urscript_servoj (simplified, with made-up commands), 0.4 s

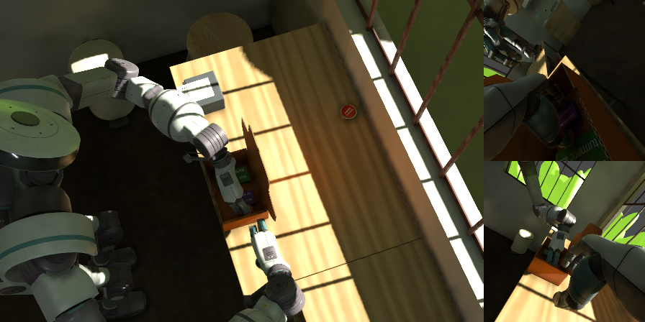R joints 82 72 -67 109 -50 55 108, 590 -247 932, 1 34 -94, 5 94 34, 62, tips 21 17 153, 30 99 154, 6 100 155. L joints 58 33 -51 118 53 -63 -35, 586 -42 797, 31 -6 -95, -1 100 -7, 57, tips 21 -19 153, 30 -97 155, 6 -97 155. Torso joints 443. Base. Camera 461 -679 2644, 8 38 -92, 96 -28 -3
right: servoj([1.4353, 1.2617, -1.1638, 1.9073, -0.8691, 0.9591, 1.8905])
right: rq_move(123)
right: set_thumb([0.021, 0.017, 0.153])
right: set_index([0.030, 0.099, 0.154])
right: set_middle([0.006, 0.100, 0.155])
left: servoj([1.0081, 0.5799, -0.8978, 2.0587, 0.9204, -1.1018, -0.6057])
left: rq_move(132)
left: set_thumb([0.021, -0.019, 0.153])
left: set_index([0.030, -0.097, 0.155])
left: set_middle([0.006, -0.097, 0.155])
set_torso([0.443])
set_base([0.000, 0.000, 0.0000])

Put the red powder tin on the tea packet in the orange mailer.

right: set_thumb([0.022, 0.017, 0.153])
left: servoj([1.0155, 0.5822, -0.8934, 2.0688, 0.9263, -1.1126, -0.5978])
left: rq_move(131)
left: set_thumb([0.022, -0.019, 0.154])
left: set_middle([0.005, -0.097, 0.155])
set_base([0.000, 0.000, 0.0001])
